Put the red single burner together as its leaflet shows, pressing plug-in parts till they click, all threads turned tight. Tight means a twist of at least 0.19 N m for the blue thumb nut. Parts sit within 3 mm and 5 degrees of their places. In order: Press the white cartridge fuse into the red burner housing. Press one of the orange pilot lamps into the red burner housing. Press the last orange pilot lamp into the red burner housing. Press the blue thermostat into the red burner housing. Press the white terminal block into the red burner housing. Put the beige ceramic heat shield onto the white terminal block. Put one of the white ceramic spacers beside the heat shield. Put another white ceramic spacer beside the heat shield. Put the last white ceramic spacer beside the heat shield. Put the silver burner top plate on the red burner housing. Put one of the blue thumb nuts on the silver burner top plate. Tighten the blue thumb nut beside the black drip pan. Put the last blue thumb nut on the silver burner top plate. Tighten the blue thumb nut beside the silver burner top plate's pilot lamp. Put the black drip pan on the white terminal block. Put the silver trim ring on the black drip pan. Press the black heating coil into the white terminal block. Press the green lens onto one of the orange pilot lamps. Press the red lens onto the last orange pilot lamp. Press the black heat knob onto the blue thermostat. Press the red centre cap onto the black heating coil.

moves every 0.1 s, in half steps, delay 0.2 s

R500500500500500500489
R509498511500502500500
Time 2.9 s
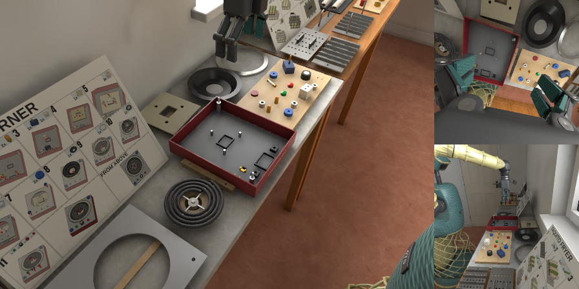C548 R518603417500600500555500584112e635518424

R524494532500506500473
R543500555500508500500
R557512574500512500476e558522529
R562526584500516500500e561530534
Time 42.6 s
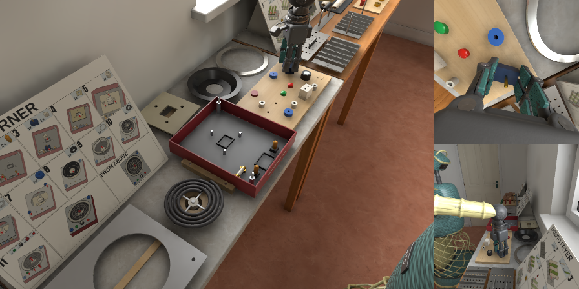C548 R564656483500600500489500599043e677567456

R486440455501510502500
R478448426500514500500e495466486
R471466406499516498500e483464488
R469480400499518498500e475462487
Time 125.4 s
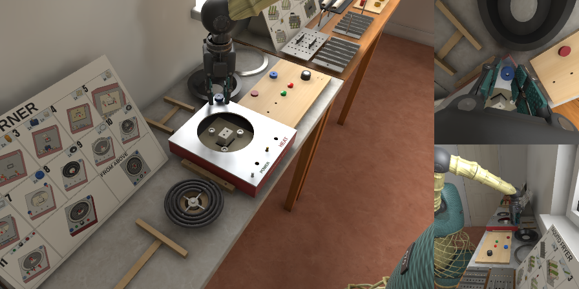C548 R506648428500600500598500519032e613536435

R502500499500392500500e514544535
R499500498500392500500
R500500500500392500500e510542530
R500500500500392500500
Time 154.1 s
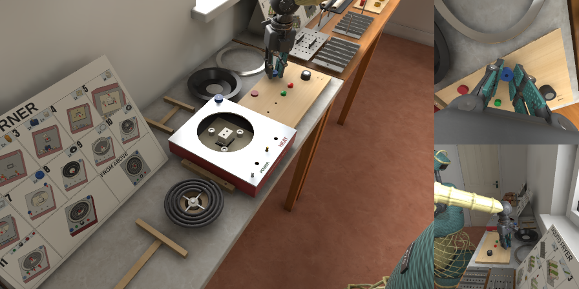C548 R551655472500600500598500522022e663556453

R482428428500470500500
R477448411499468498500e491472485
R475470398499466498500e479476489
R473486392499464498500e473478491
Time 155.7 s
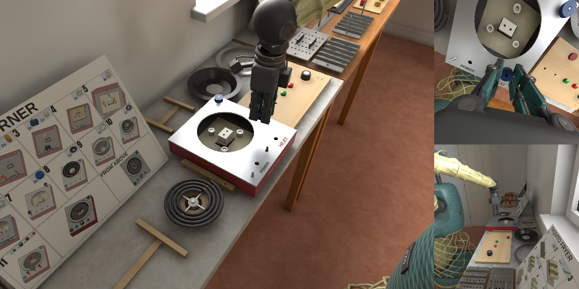C548 R532635393500600501533499594022e636535440

R472502395497470500500e426486466
R475506405498476501500e430488468
R481510429498484501500e445494474
R487510454e464496482
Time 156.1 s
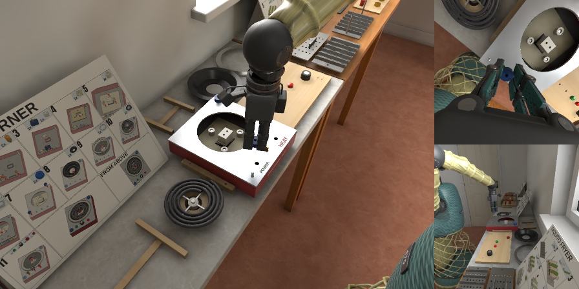C548 R526635370500600501510499599022e620530432

R493510475e478502491
R497510487
hold
hold
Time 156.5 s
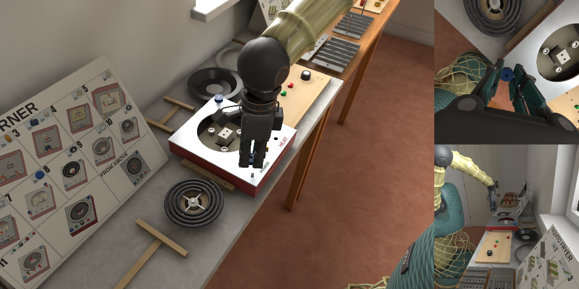C548 R524637361500600501506499600022e611529428

hold
hold
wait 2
R506512501
R510524500
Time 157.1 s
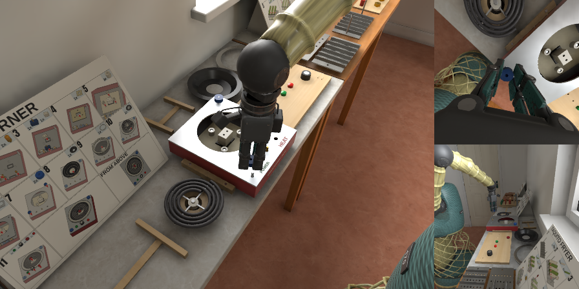C548 R524637361500600500506500600022e611529428

R510530500
R507530500
R504530499499500498500
R502526499e486512505
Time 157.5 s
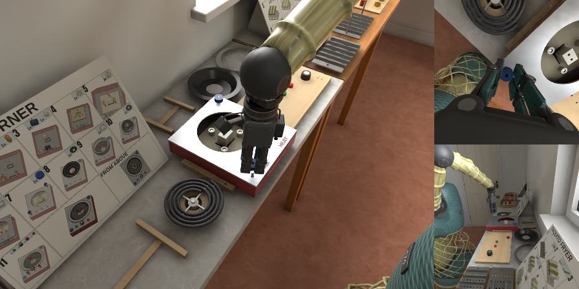C548 R525641361500600500505500600022e610530428

R500520500e488510504
R500514500e491506502
R500508500e496502501
R500506500e497502500
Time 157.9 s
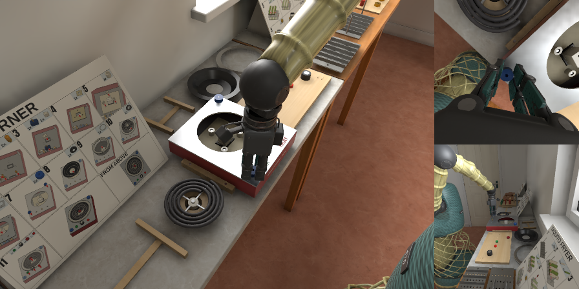C548 R526647361501600500505500600022e608532429

Re497502500
hold
hold
R500504500501542502500e499480478
R500504500501586502500
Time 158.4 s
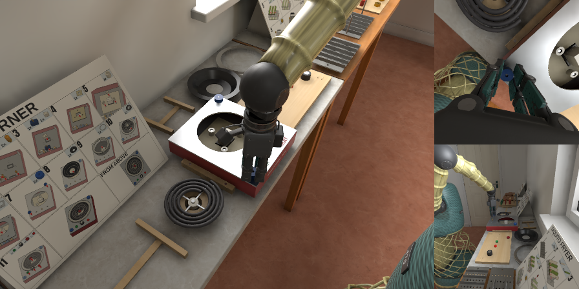C548 R526648361500600500506500600022e607532429

R500504500502604499500e497448444
R499504498502604499500
R499504498502604499500e496446435
R499504498502606499500
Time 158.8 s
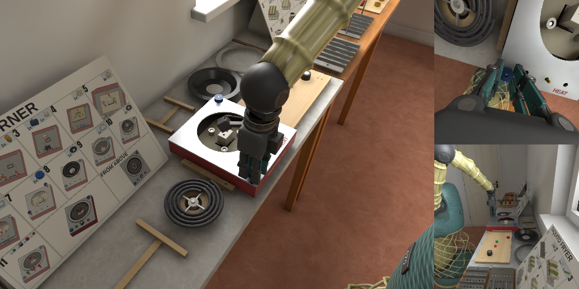C548 R526648361500600500560500580022e607525422

R499504498502606499500e493446422
R499504498503606500500
R499504498503604500500e490448412
R499504498502604499500
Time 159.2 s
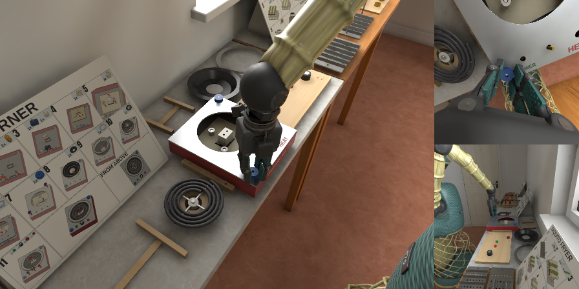C548 R526648361501600500599500515022e607514407

R499504498502604499500e486456403
R499504496503606500500e485460398
R499504496503606500500
R499504496502598499500
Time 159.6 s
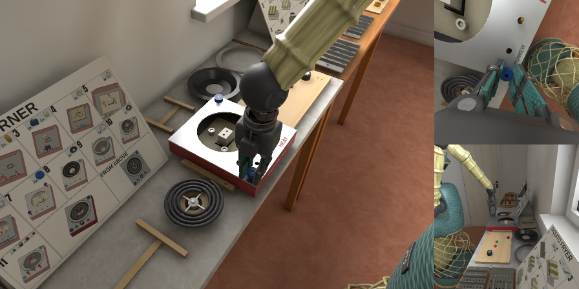C548 R526648361500600500582499442022e605504389

R498504497502562499500
Re495496476
hold
hold
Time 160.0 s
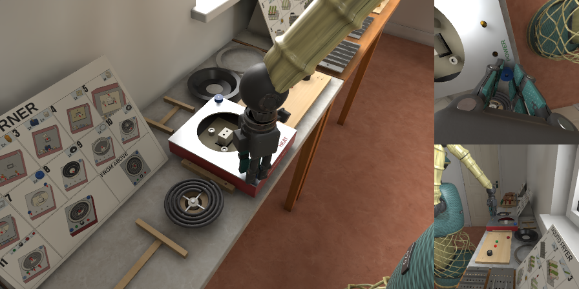C548 R526648362501600500538500408022e603498371

R499500498
hold
hold
hold
R500500500
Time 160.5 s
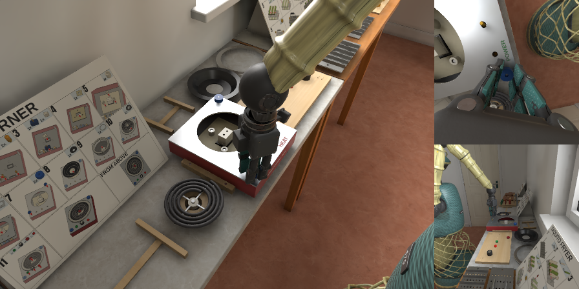C548 R526648362501600500538500407022e603498371

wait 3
R500500500500492500510
R499502498500456500500
R499504498501416502500e507522575
R500504500498396501500
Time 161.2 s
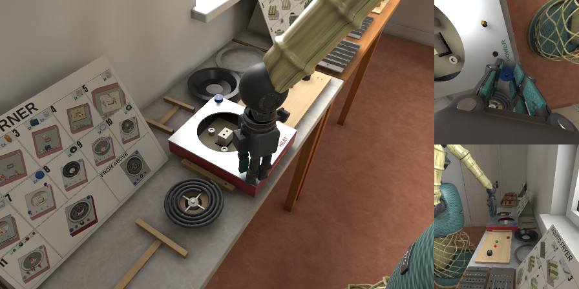C548 R526648362501600500544500410031e603498371

R500500500498392501500e512538601
R500498500500392500500
R499500498500392500500e508548595
R500500500500392500500
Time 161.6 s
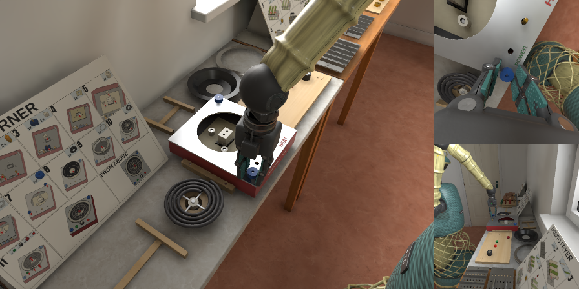C548 R526648361500600500597500475032e606506394

R500500503499392498500e507558591
R500500500499392498500e504562588
R499500498500392500500e503560579
R500500500500392500500
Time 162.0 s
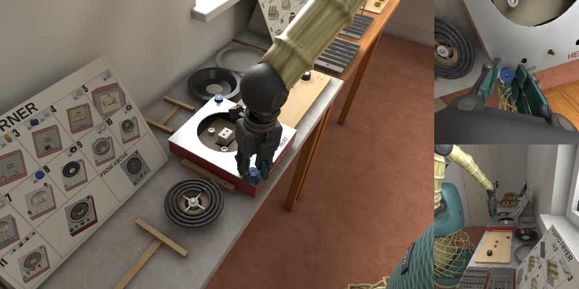C548 R526648361501600500590499544032e607515409

R502500499500392500500e500558563
R499500498499392498500
R498502501499394498500e499556551
R500500500499392498500
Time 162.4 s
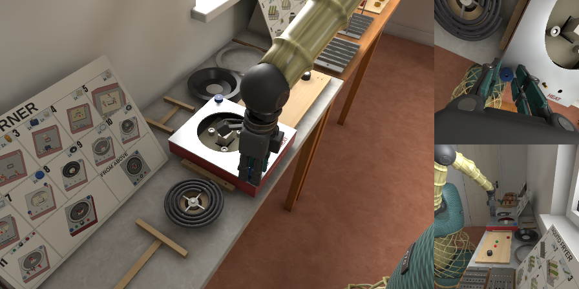C548 R526648361500600501530499595032e607528424

R502500499500392500500e499552544
R499500498498392501500
R500502500499392498500e497550535
R500502500500392500500
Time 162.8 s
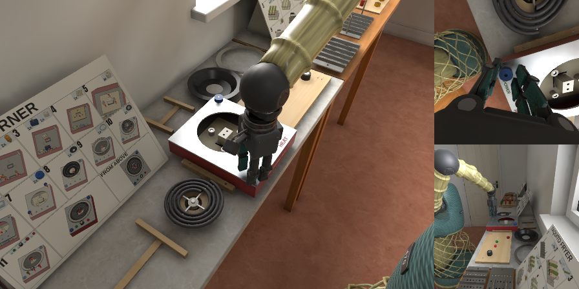C548 R526648361500600500452500588032e607539434

R500500500500392500500e498546530
R500500500500392500500
R500500500499392498500e494544525
R499500498499392498500
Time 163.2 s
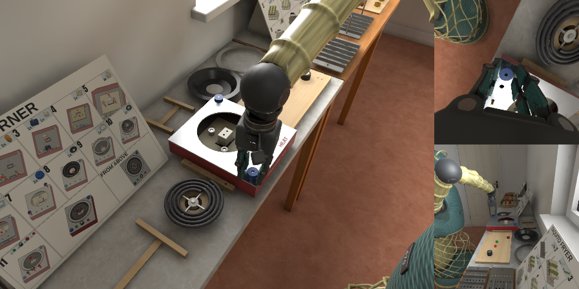C548 R526648361500600500404500527032e606549441

R500500500500392500500e496540521
R502502499500392500500
R502500499500390500500e498536517
R499500498499390498500
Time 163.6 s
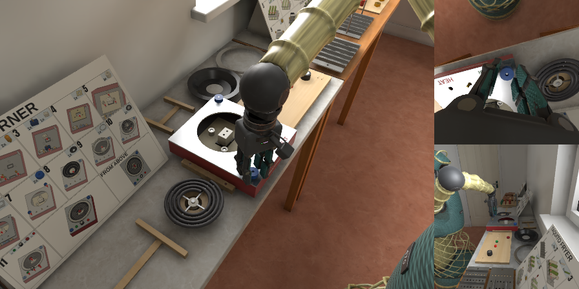C548 R526648361500600500414500449032e605558446

R500500500499406498483e495534514
R499500498500482500500
R500502500501562502500e502484493
R498500501501602502500
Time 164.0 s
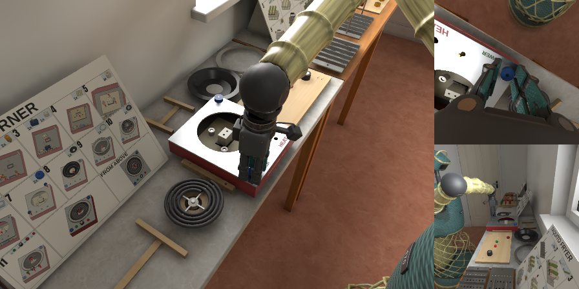C548 R526648361501600500462500408023e604564449

R498500501500610500500e506466485
R498500501500612500500
R498500501501612502490e504462482
R498500501503610500500
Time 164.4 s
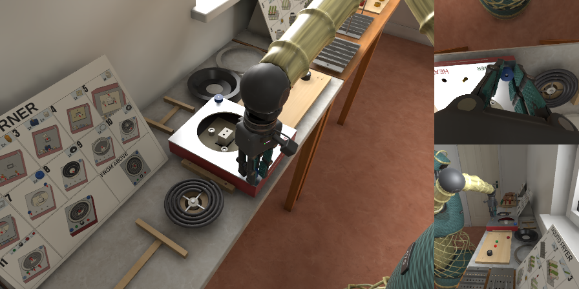C548 R526648361500600500408500460022e605557446

R498500501502610499500e503458478
R498500501503610500500e503460475
R497500500503610500500
R497500500501610502500e501452469
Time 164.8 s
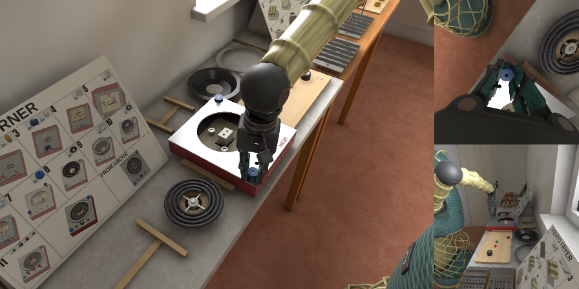C548 R526648361500600500404501529022e606551442

R497500500503610500500
R497500500502612499500e500450464
R497500500503610500500
R497500500501610502500e503448458
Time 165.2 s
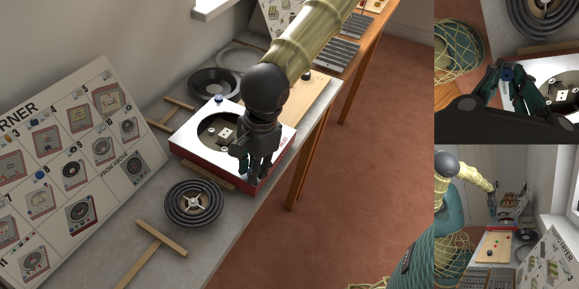C548 R526648361501600500455500589022e606542436

R497500500501610502500
R497500500503610500500e500444447
R497500500503610500500
R497500500503610500500e499440433
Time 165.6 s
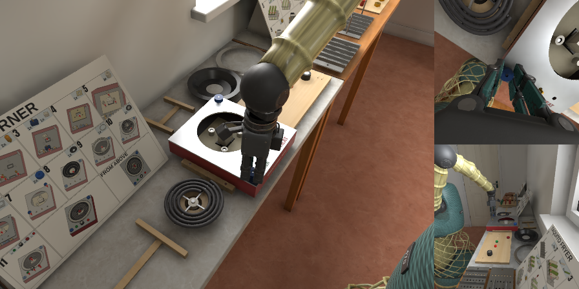C548 R526648361500600499534500594022e607531427

R497500500503610500500
R499500498502610499500e495440421
R499500498502610499500e493442415
R499500498502610499500e490444409
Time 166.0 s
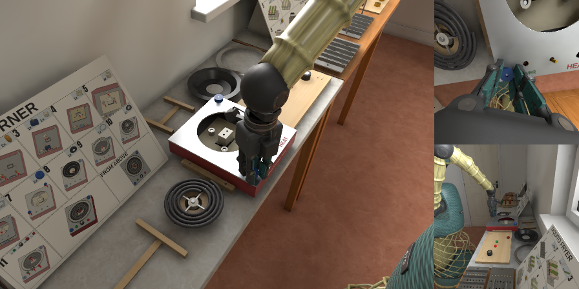C548 R526648361500600500591500541022e607519414

R499500498502610499500e488446403
R499500498502610499500e489452400
R498500497502608499500e486458397
R498500497502608499500e485462395
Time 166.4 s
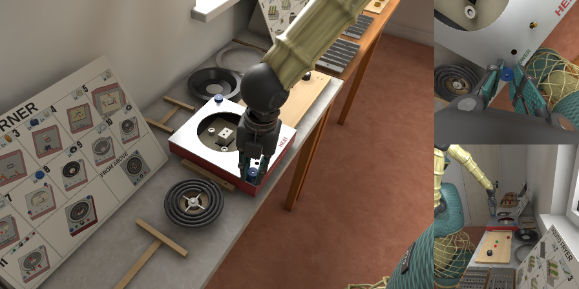C548 R526648361500600499588500453022e606505391

R498500497502602499500e483470402
R498500497502564499500
hold
R499500498500504500500
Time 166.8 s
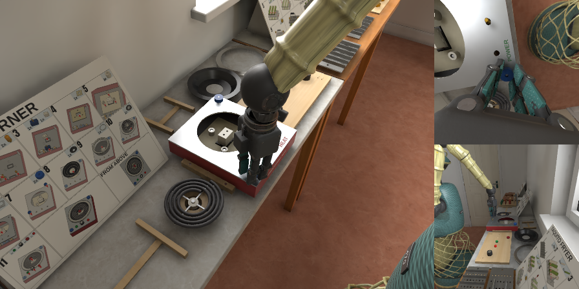C548 R526648362500600500541500409022e604499376

hold
R498500497500492500510
R499500496500454500500e505512542
R502500499500414500500
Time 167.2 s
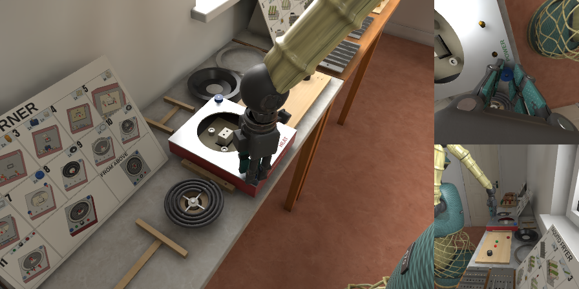C548 R526648362500600500538500407023e603498373

R502500503500394500500e513534599
R500500503500390500500
R497500500500392500500e510548601
R499500498500392500500
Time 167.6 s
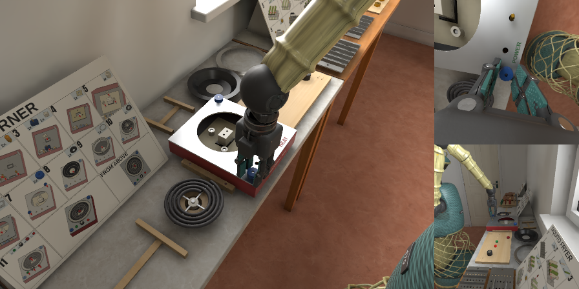C548 R526648361500600500590500456032e605505391

R501500502499392498500e506556594
R501500502499392498500
R498500501498392501500e504558580
R499500498498392501500e503560576
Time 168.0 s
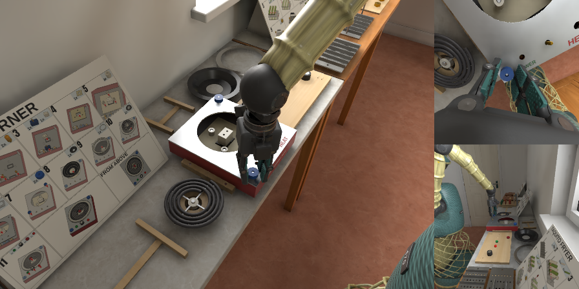C548 R526648361501600500594499535032e607516411

R500500500500394500500e500560568
R500500500500392500500
R500500500499392498500e499556554
R500500500499392498500e498558550
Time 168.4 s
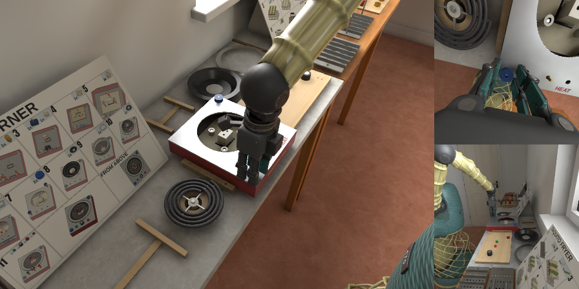C548 R526648361500600500549500587032e607526423

R500502500500392500500e497554545
R500500500500392500500e496550538
R500500497500392500500e496548534
R500500500500392500500
